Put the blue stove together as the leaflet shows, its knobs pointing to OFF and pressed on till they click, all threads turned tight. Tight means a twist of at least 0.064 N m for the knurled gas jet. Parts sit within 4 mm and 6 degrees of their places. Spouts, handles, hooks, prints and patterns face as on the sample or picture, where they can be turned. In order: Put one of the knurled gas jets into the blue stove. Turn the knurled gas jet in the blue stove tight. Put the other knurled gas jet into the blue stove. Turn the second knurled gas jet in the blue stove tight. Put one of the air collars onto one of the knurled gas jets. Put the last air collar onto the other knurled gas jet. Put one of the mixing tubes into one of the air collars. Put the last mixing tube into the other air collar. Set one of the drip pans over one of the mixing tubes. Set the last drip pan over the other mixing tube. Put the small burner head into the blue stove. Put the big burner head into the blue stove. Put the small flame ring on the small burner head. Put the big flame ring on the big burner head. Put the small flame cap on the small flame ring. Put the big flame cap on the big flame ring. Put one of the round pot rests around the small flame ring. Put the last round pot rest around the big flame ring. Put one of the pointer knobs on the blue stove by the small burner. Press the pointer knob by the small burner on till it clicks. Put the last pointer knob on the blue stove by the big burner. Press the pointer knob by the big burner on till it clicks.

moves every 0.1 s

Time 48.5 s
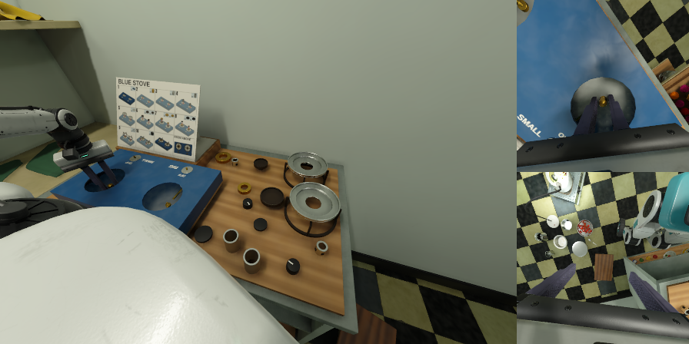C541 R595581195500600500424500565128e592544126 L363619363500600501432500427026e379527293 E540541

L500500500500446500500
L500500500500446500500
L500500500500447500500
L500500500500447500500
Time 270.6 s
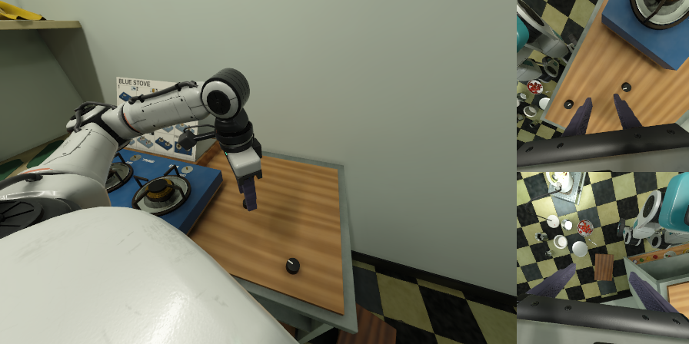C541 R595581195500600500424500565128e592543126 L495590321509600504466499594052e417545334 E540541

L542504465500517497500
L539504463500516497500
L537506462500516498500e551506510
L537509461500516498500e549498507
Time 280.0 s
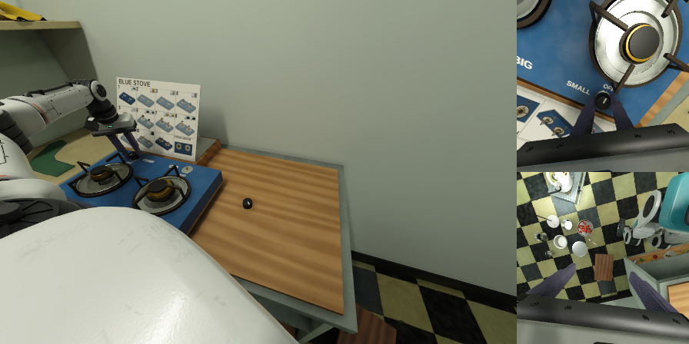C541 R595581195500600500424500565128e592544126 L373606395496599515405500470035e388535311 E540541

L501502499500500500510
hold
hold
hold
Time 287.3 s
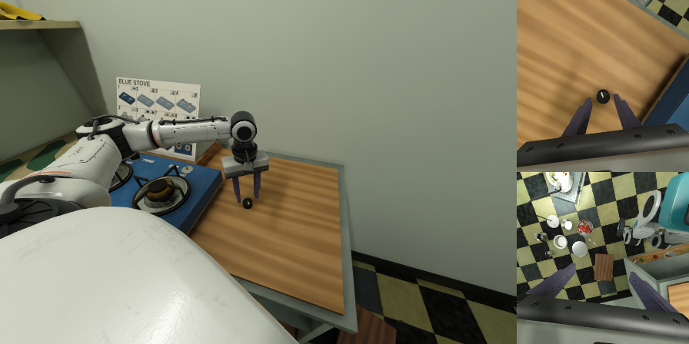C541 R595580195500600500424500565128e592544126 L491617347500600500405500470052e417551333 E540541

L500504500
L499509501
L499515500
L499518500
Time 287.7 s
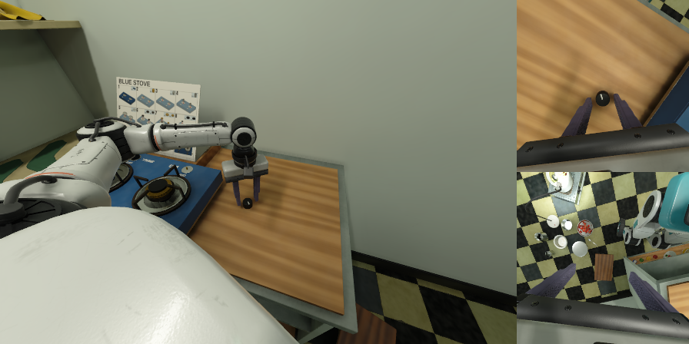C541 R595580195500600500424500565128e592544126 L490622347500600500405500470052e417552333 E540541

L500515500
L500511500
hold
L500501500
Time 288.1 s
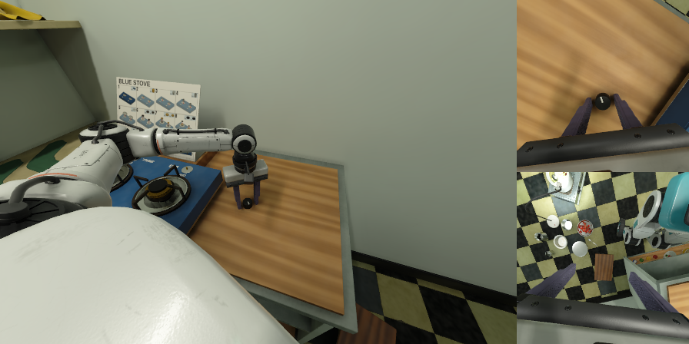C541 R595580195500600500424500565128e592544126 L490626347500600500405500470052e417553332 E540541

L500500500500500500460
L500500500500500500460
L500500500500500500460
hold
L500500500500500500460
L500500500500500500490
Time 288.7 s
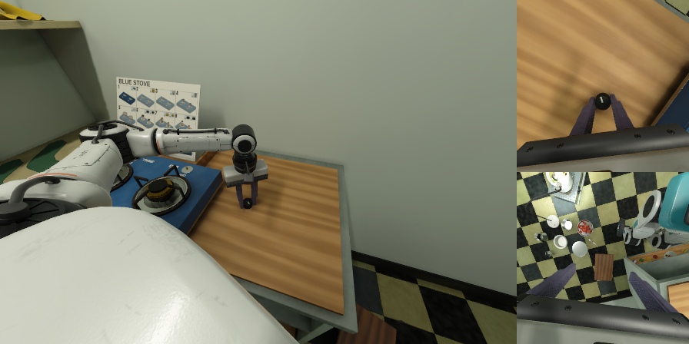C541 R595580195500600500424500565128e592544126 L490626347500600500405500470035e417553332 E540541

L500500500500500500490
L500500500500500500490
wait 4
L500494500
L500487500
L499475500
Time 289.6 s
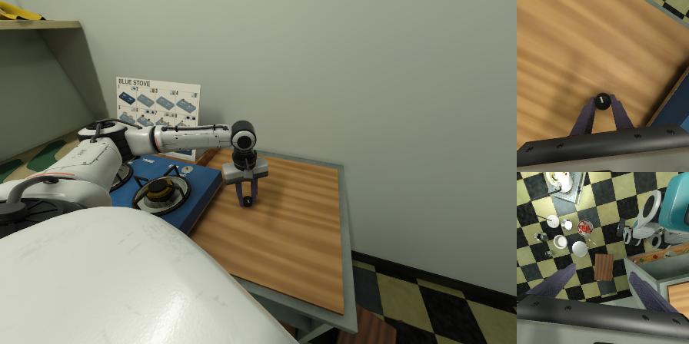C541 R595580195500600500424500565128e592544126 L490622347500600500405500470035e417553333 E540541

L496465502500502500500
L484464508500506500500
L471469514500511500500
L462476518500515500500
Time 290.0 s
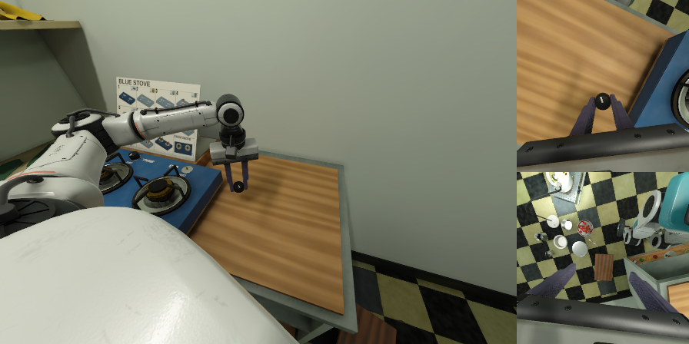C541 R595581195500600500424500565128e592544126 L483608351501600500402501479035e411547330 E540541

L457483519500516501500
L456487520500517501500
L456489521500518501500
L455491521500517500500
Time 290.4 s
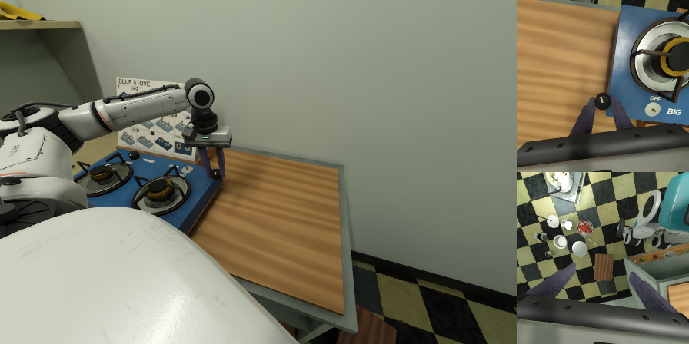C541 R595580195500600500424500565128e592544126 L461601361500600500400500509035e399541322 E540541

L455492522500517500500
L455492521500518501500
L456494521500518501500
L459497519500516501500
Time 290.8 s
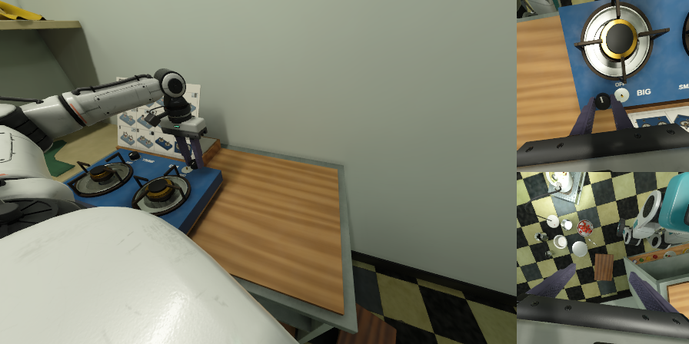C541 R595580195500600500424500565128e592544126 L442598371500600499406501534035e392537316 E540541

L465500516501514501500
L476505511501509500500
L487508506500505500500
L495507503
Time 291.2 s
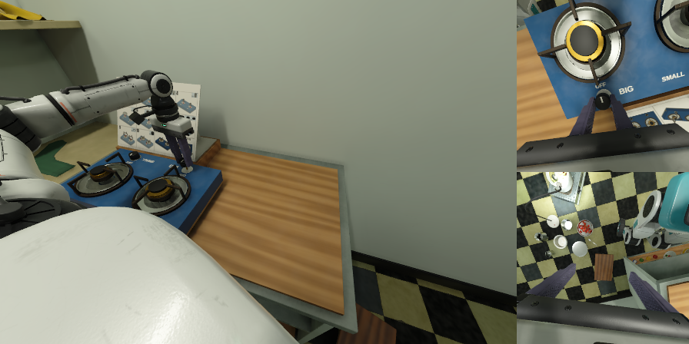C541 R595580195500600500424500565128e592544126 L432600375500600499411501546035e390536313 E540541

L500505501
hold
hold
hold
L500503500
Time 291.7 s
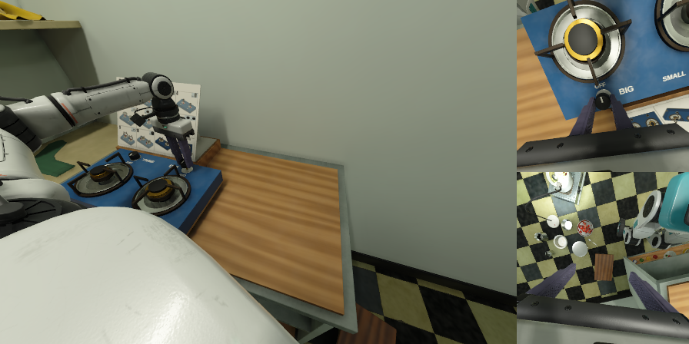C541 R595580195500600500424500565128e592544126 L433601375500600500411500546035e390536313 E540541

L499506501
L499508501
L500508500
L500508500
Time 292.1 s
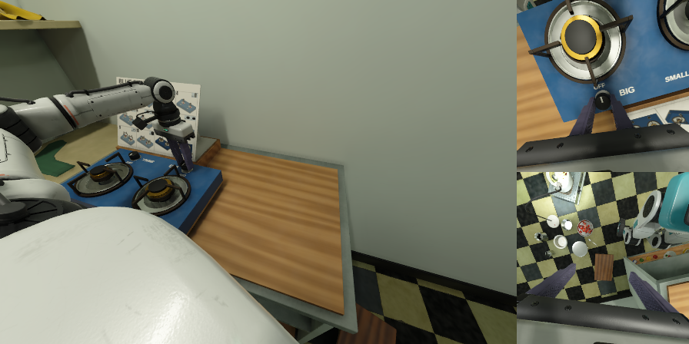C541 R595580195500600500424500565128e592544126 L432604375500600500411500546035e390536313 E540541

L500509499
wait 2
L500502500500500500510
hold
L500499499
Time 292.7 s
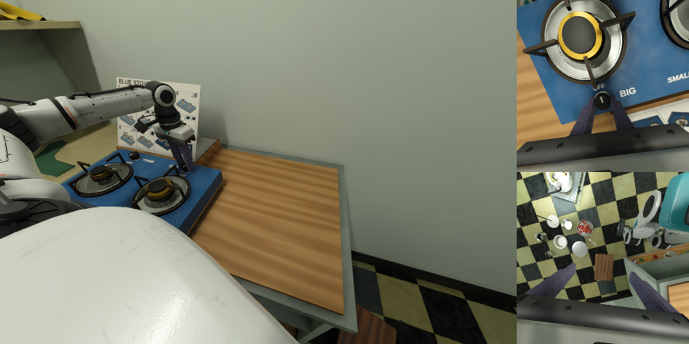C541 R595581195500600500424500565128e592544126 L432606375500600500411500546035e390536313 E540541

L500496499
L501490500
L501485500
L500488501
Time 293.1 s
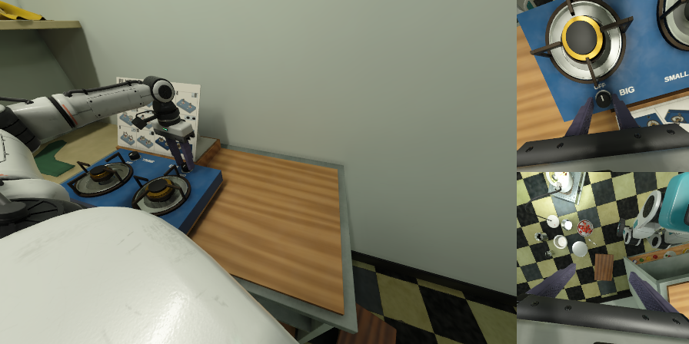C541 R595580195500600500424500565128e592544126 L432602375500600500411500546045e390535313 E540541

L500493501
L500496500
hold
hold
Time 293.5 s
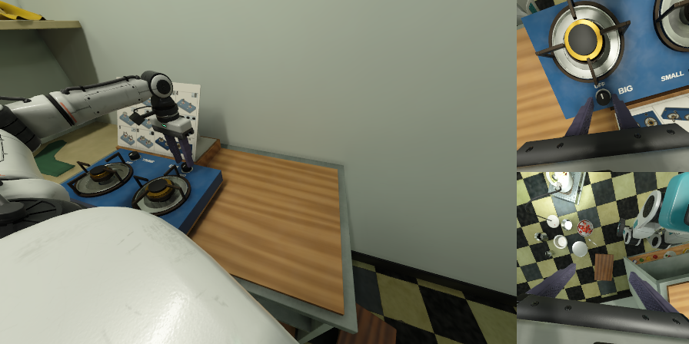C541 R595580195500600500424500565128e592544126 L432600375500600500411500546045e390535313 E540541

L500501500500500500460
L500501500500500500460
L500500500500500500460
L500500500500500500464
